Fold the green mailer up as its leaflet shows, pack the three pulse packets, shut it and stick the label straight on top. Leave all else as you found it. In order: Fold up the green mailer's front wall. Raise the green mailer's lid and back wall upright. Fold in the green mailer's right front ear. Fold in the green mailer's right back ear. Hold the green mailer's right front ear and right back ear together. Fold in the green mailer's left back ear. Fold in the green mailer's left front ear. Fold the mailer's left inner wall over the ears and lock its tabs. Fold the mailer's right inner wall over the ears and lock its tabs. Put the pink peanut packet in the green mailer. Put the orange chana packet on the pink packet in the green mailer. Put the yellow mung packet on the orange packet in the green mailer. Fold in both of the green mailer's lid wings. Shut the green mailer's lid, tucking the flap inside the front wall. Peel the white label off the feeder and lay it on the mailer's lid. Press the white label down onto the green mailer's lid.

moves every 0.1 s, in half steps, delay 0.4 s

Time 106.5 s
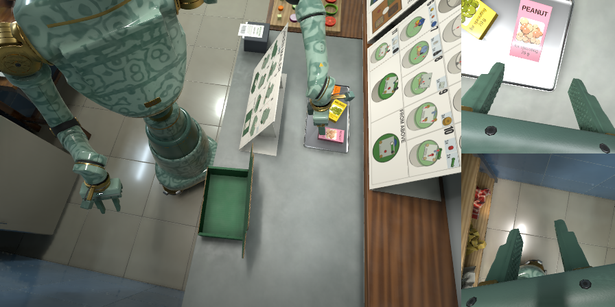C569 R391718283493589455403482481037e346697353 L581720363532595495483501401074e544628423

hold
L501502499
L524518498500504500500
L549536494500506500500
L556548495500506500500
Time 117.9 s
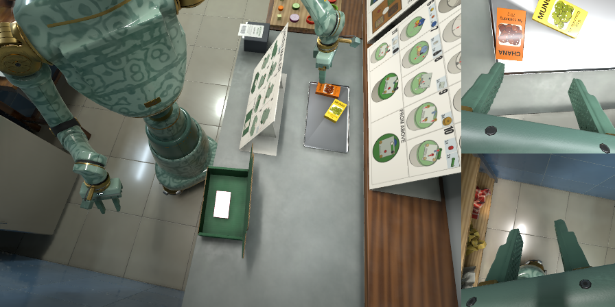C569 R391718283493589455403482481037e346697353 L587710414523597491463500407074e531627468

hold
L499498499
L504504498501500501500
L524522492503500508500
L543540486505498515497
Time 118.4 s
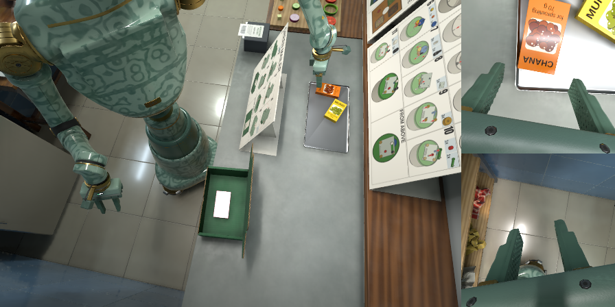C569 R391718283493589455403482481037e346697353 L589728424524597492468500405074e534626462

L549548483506498517500e532546398
L543548483506498511500e518558407
L521548492503498506500e506558438
L510538495
L503524503
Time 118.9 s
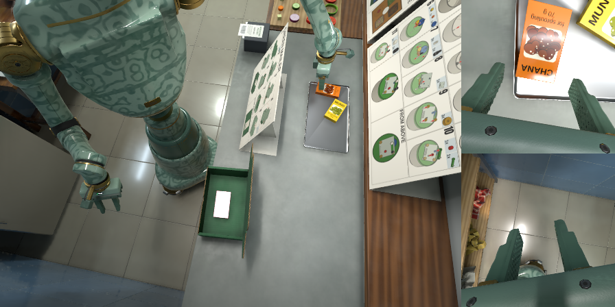C569 R390718283493589455403482481037e346697353 L596733421517598494469500405071e540631447

L501508501500500500500
hold
hold
hold
L500502500500500500476
